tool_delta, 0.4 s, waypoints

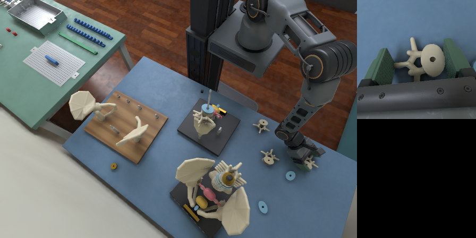R 516 841 151, 61 49 -62, -71 -1 -71, 77. Base. Camera 868, -7 91 41, 100 7 0

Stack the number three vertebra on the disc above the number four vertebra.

R535503474506501492490 B500500500
